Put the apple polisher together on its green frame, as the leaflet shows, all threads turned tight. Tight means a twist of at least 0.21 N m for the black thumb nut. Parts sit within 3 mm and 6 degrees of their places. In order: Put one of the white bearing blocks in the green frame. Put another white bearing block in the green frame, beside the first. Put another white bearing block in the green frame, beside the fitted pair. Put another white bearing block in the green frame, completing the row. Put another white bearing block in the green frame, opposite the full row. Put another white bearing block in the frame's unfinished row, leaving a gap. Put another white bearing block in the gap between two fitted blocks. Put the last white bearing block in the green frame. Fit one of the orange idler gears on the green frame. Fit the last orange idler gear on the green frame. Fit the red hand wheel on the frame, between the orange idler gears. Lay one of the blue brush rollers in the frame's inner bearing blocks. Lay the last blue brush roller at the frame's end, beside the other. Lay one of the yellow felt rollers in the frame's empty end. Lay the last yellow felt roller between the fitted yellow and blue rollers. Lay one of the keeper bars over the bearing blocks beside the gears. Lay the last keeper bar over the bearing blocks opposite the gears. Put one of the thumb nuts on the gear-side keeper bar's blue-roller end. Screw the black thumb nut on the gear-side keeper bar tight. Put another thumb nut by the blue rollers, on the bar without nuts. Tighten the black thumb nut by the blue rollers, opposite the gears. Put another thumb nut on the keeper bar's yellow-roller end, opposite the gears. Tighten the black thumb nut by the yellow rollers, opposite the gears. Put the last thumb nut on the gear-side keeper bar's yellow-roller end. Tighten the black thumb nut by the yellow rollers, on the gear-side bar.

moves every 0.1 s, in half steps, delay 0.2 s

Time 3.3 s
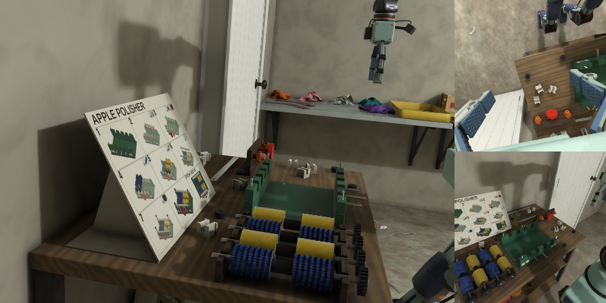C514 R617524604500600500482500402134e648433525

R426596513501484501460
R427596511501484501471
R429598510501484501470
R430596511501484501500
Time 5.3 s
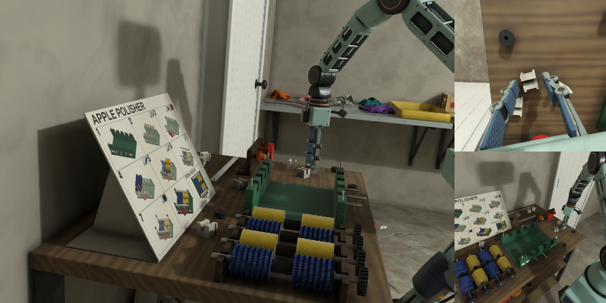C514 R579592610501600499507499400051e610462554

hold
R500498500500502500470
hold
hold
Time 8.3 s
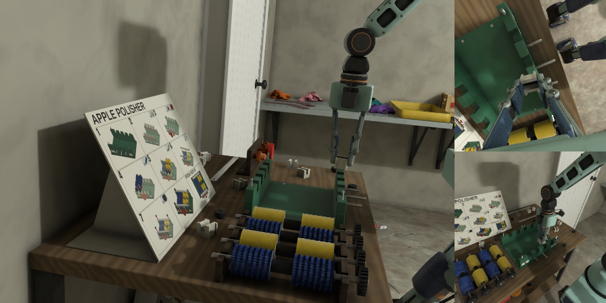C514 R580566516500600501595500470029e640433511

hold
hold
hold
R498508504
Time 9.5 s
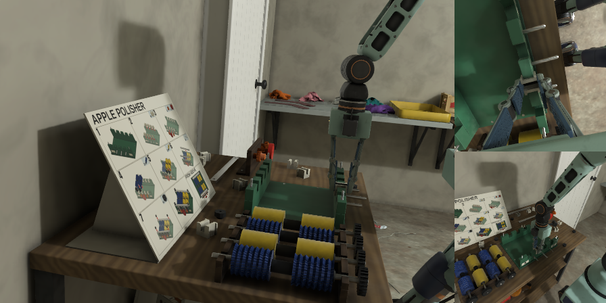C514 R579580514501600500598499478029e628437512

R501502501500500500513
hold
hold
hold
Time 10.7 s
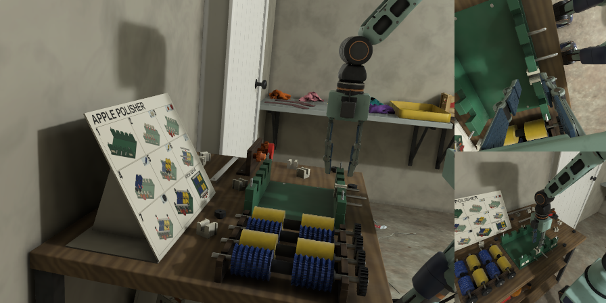C514 R574564517502600501596499474042e635435512

R382486560507526496508e406544506
R383486558510526496500
R385486560510526496500
R382486560509526498500
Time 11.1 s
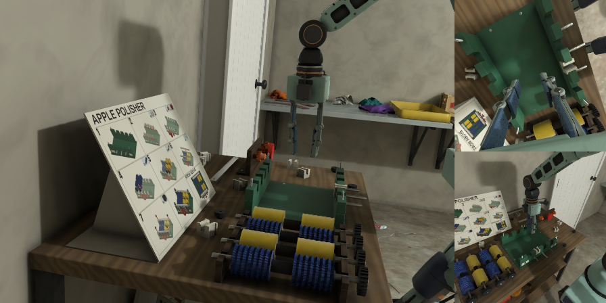C514 R549560529507600505590496456044e615444514

R386492559510526499500
R392510559510526499500
R405536555508522500500
R444576545506514500500
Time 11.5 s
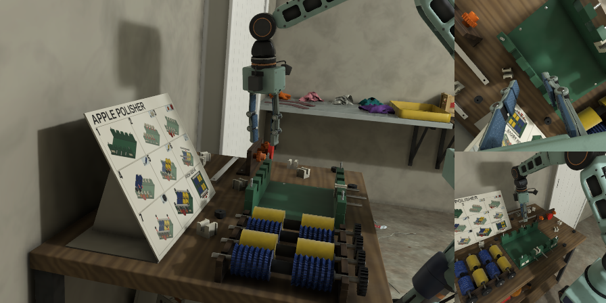C514 R524557542512599510579497438050e595462518

R484604530504506502500
R505598517
R508570509
R505536503500500503500
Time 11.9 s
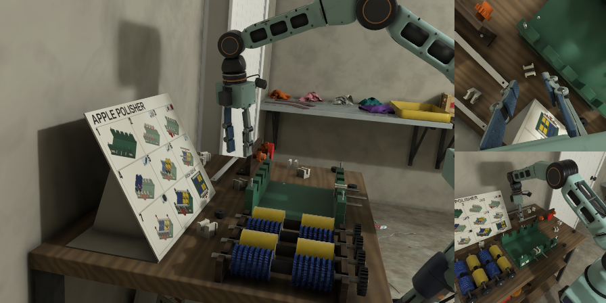C514 R515574551514598513573498431050e585477521

hold
hold
hold
R503526503500502500500
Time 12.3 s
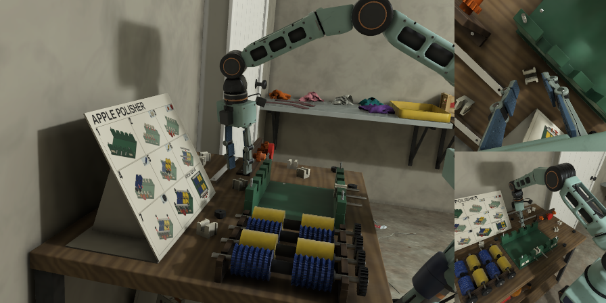C514 R516581551513598513573499431050e585477522

R507552507500504500500
R508560509
R505546506499502501500
R504526502
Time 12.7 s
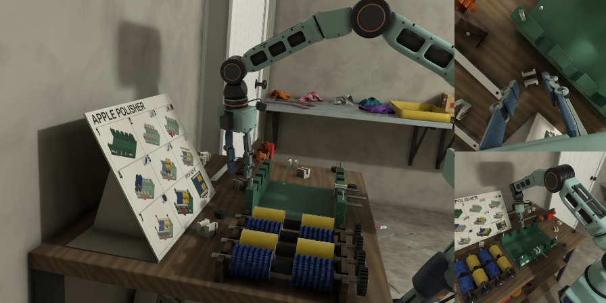C514 R517588552513598512571499430050e583481523

hold
R500500500
R500500500500500500470
hold
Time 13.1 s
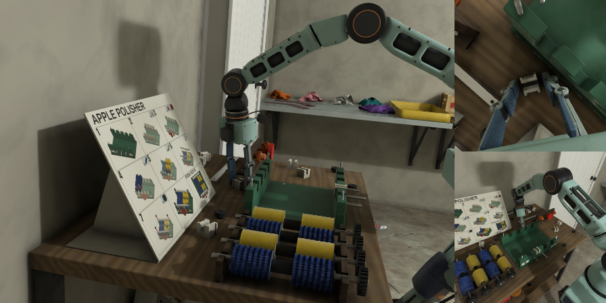C514 R517593553513599512571499430050e583482523

hold
hold
hold
hold
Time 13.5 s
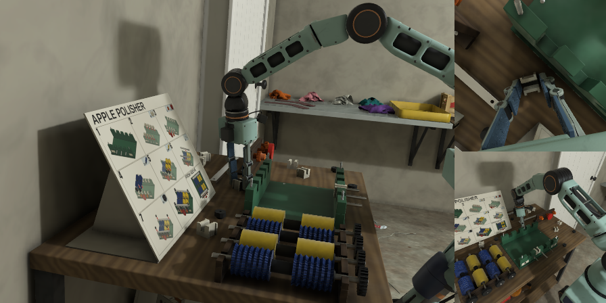C514 R517593553513599512571499430029e583482523

hold
hold
R500474500
R500444500
R500410500
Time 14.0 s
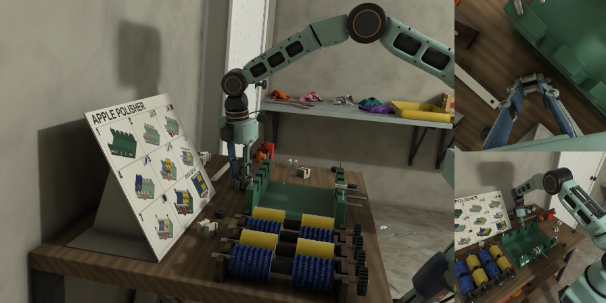C514 R517593553513598512571499430029e583481523

R503394497
R519388483501496499500
R539396463501490499500
R563424439499482499500e566412460
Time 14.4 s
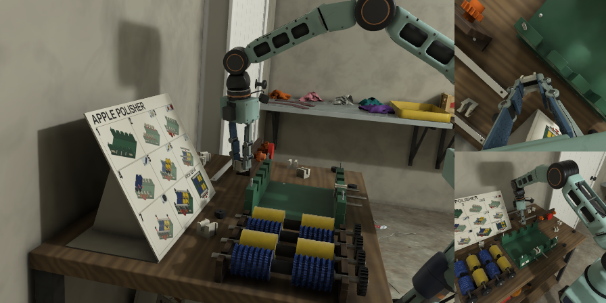C514 R518573552512599512571500430029e590469522

R584458423499476499500
R593484415499474499500
R594496411499474499500
R596506409500474497500
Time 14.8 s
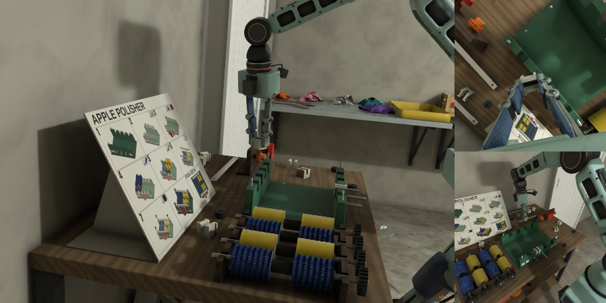C514 R533559538510599514581500441029e606450513

R596512409500474497500
R594518411500474497500
R593522412499474499500
R590526415499476499500
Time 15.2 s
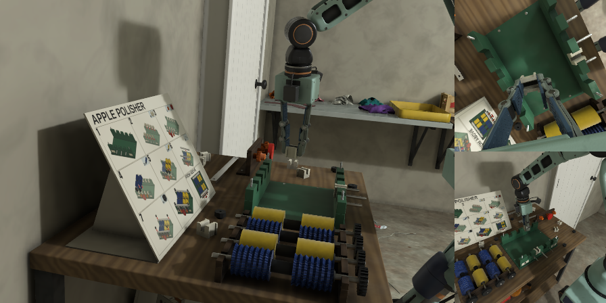C514 R553560519507598516591500458029e622440506

R584532423500478497500
R563538444500484497500
R536538465499490499500
R516524485
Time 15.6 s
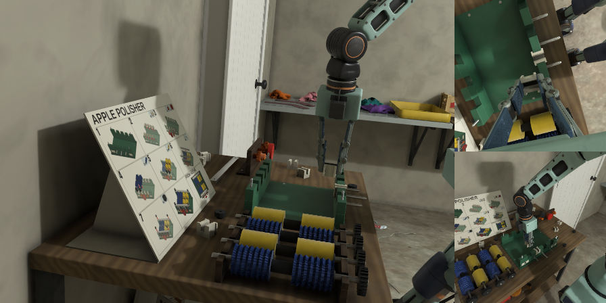C514 R572567501504598518597500475029e630436502

R504508496
hold
hold
hold
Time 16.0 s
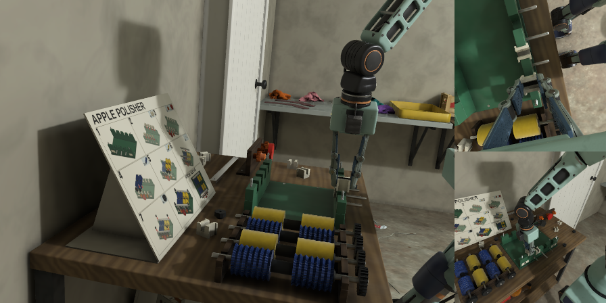C514 R576571498504598517598500478029e629437501

R500506500
R500514500499500499500
R500526500
R497534500
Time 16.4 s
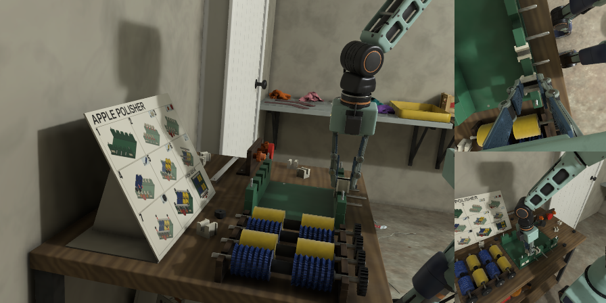C514 R575572498505598517598499478029e628437501

R500538500
R500534500
R500520500
hold
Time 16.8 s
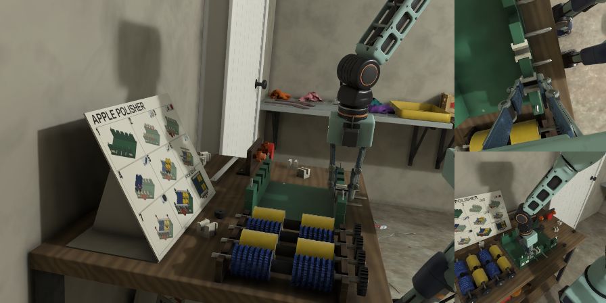C514 R575580498505599516598499478029e622440500

hold
R500500500
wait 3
R500500500500500500513
hold
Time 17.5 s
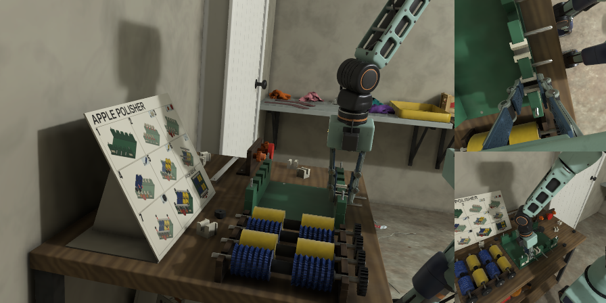C514 R575581498505599516598499478029e622440500

hold
hold
R499492499
R499472496
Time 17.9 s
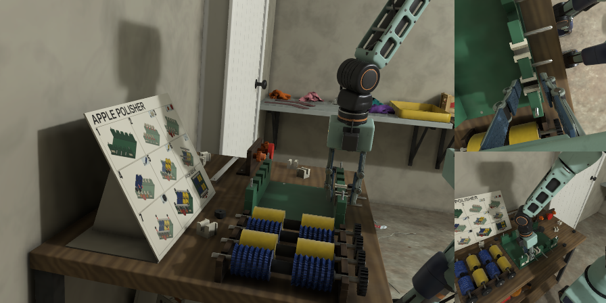C514 R575581498505599516598499478042e622440500

R497450497
R497434505500502500500
R495438531499506501500
R493462576497512503500
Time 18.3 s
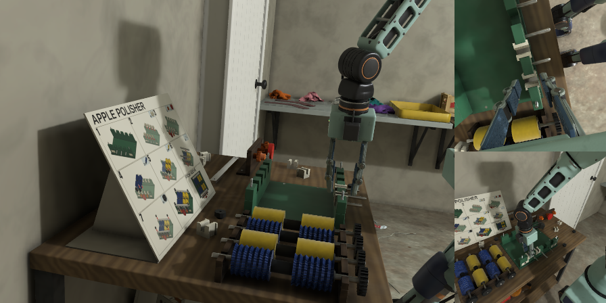C514 R575571498505599516597499478042e629437501

R493486613496516504500
R494502626494518502500
R494506626494518502500
R493510624496518504500
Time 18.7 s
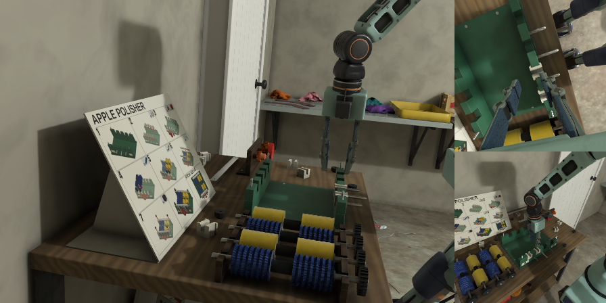C514 R574566519504599512594500467042e633435509

R494512623496518504508
R494512623497518503500
R493512624497518503500
R493512621496516504500
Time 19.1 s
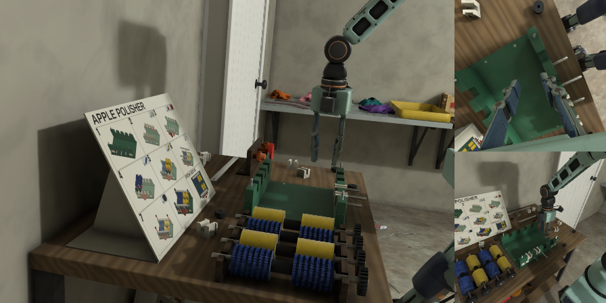C514 R572569546503600507589500454050e629437518

R494514623496516504500
R494516623497518503500
R494522620497518503500
R495528617497516503500
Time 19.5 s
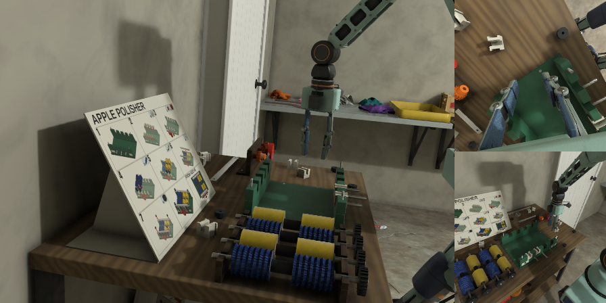C514 R571572573502600503582500443050e622443532

R497534599497514503500e468544558
R496538568499510501500e473538542
R497532535500506500500
R498516513501502501500
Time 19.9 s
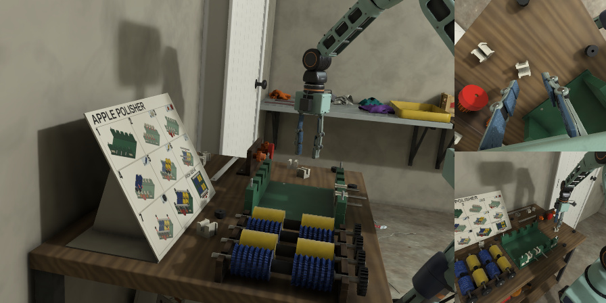C514 R570579594501600499576498435050e616453545

R500504503
hold
hold
R499526499
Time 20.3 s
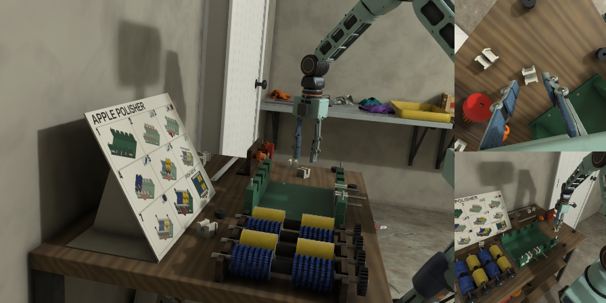C514 R570581596501600499575499434050e615454547

R500552500
R500558500
R500548500
R501526499
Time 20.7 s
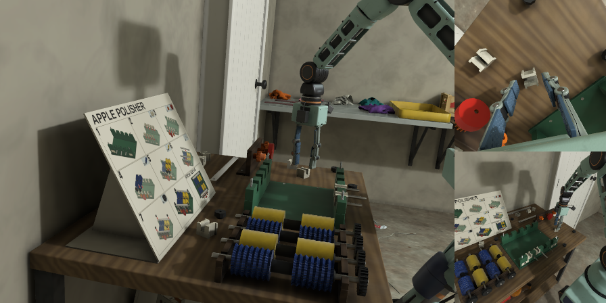C514 R570589596501600499575499434050e612458549

R500508500
hold
R500500500500500500470
hold
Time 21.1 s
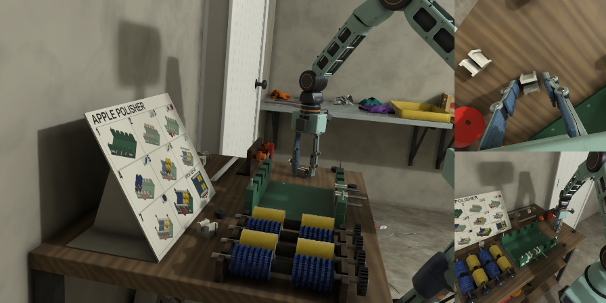C514 R570593595501600499575499434050e611460551

hold
hold
hold
hold
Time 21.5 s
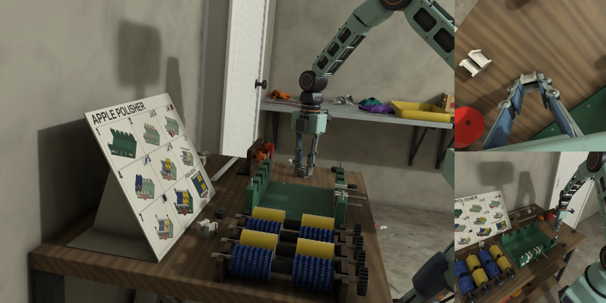C514 R570593596501600499575499434029e611460551

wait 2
R500476500
R499450499
R502422490
R504410478500496500500
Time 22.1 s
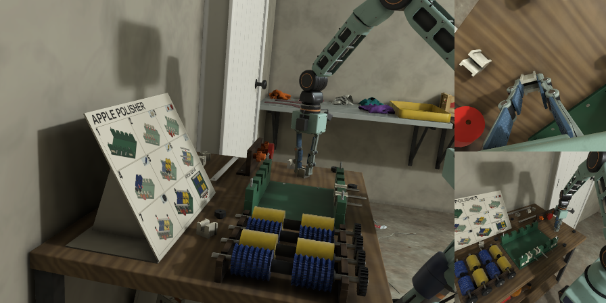C514 R570590596501600499575499434029e613457549

R512418444500488500500
R517436407499480499500
R519454386499476499500
R521464382499474499500
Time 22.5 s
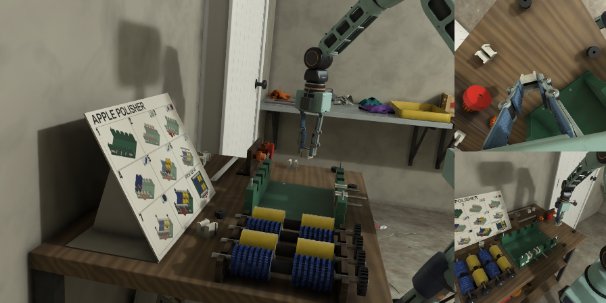C514 R572572587500600500579500439029e622445538

R523472381499474499500
R523478378499474499500
R523484378499474499500
R523490378499474499500
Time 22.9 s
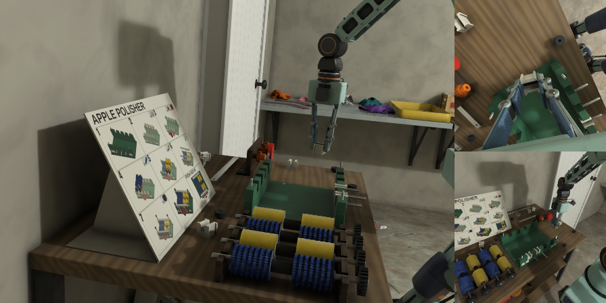C514 R576565562500600500589500455029e634436524

R521506382499474499500
R519522395499478499500
R514536429497484500500
R508542464497492500500
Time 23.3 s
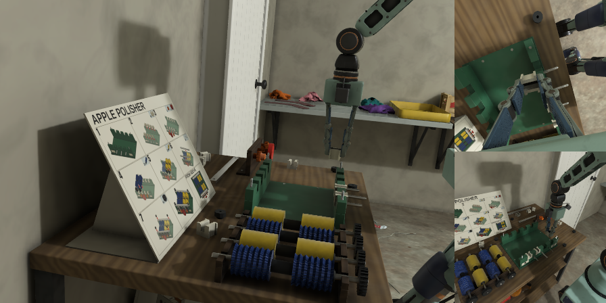C514 R581564536501600501596500473029e641433516

R502530487
hold
R500500500
hold
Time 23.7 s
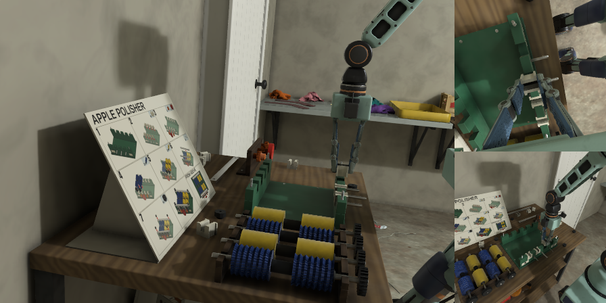C514 R582571529501600500598499478029e638434516

hold
R500506500
R500514500
R499526501
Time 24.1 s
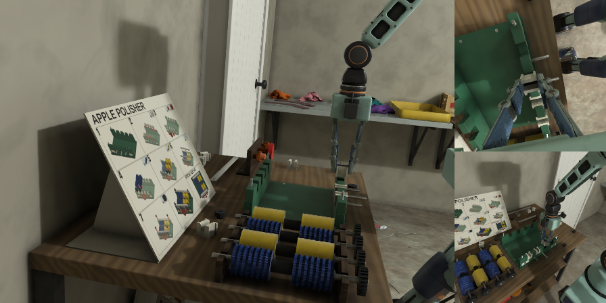C514 R582571529501600500598499478029e637434516

R500534500
R500538500
R500532500
R501520501
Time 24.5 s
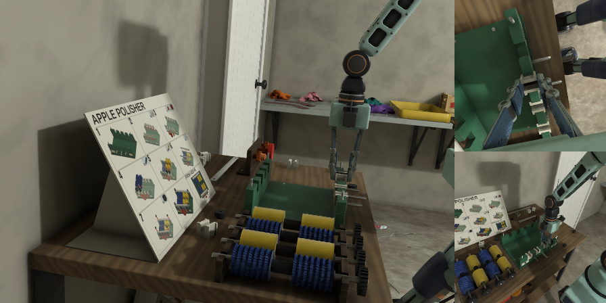C514 R582578529501600500598499478029e631436518

hold
hold
R500502500500500500513
hold
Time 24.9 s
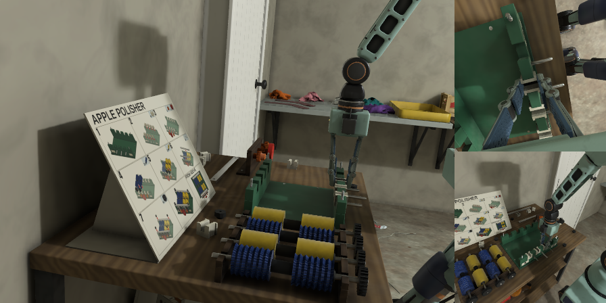C514 R582580529501600500598499478029e629437519

hold
hold
R500494500
R499472501
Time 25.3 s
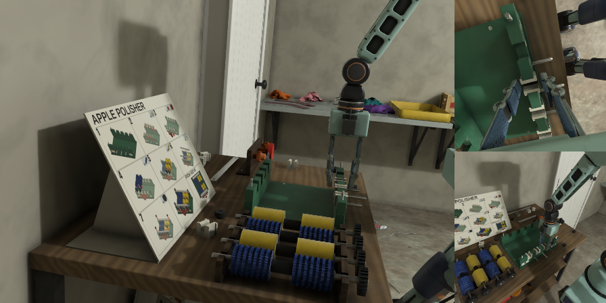C514 R583581529501600500598499478042e629437519

R500448503
R498422513500506500500
R494414532500516500500
R484440573499536499500
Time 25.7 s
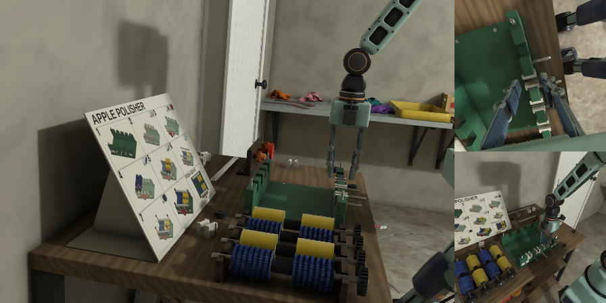C514 R582570530500600500597500476042e638434516

R478474613499556499500
R474502633499564499500
R474512633501566499508e439526543
R475518635503566500500e435532544
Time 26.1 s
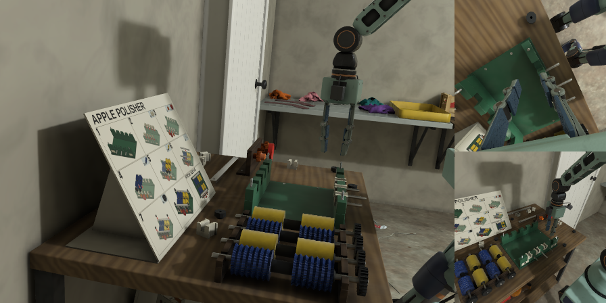C514 R578562551501600499582499443042e637435521

R474520633503564500500
R474522633501564501500
R474524633501566501500
R475528635503566500500
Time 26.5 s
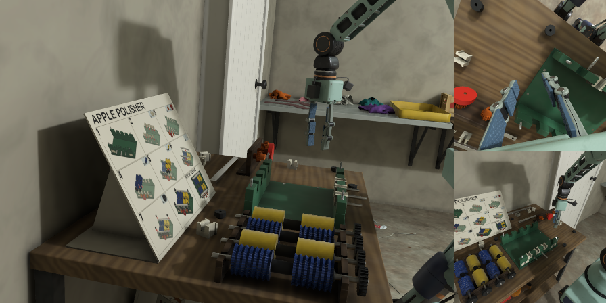C514 R572566579501600499546498411050e623443533

R475530632503564500500
R474536625501562501500
R476540618501558501500
R483546590503544500500
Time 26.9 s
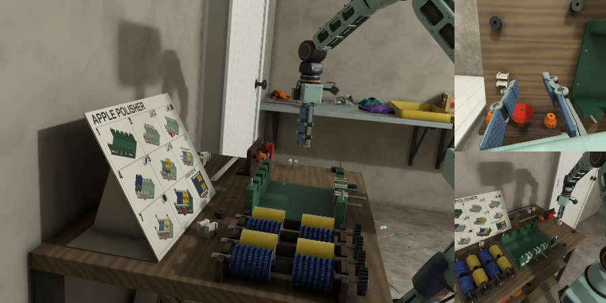C514 R567573608501600498499498400050e611458548

R487544554504526502500
R493526522503512503500
hold
R500500500
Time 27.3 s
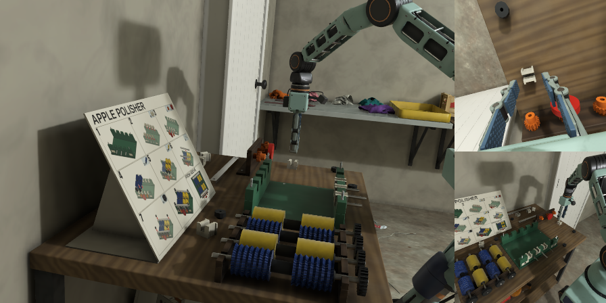C514 R565581621501600498476499403050e606470557

hold
hold
hold
R500526500501502499500
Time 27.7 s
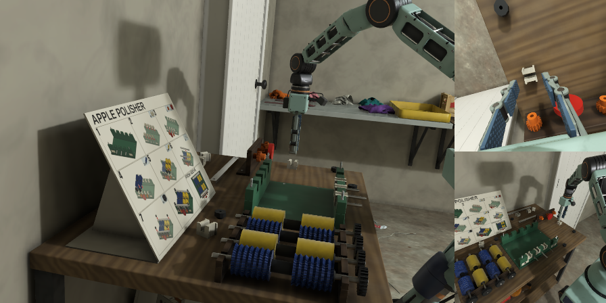C514 R565581621500600499476499403050e606469556

R501552501
R501560499500502500500
R503548500
R501528499
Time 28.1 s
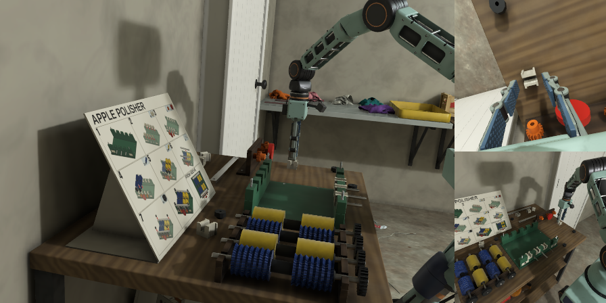C514 R565590621501600499475500403050e604473558

hold
hold
R500498500500500500470
hold
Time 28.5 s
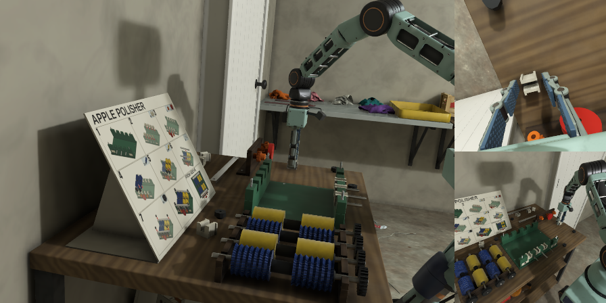C514 R565593621500600499475500403050e603475559

hold
hold
hold
hold
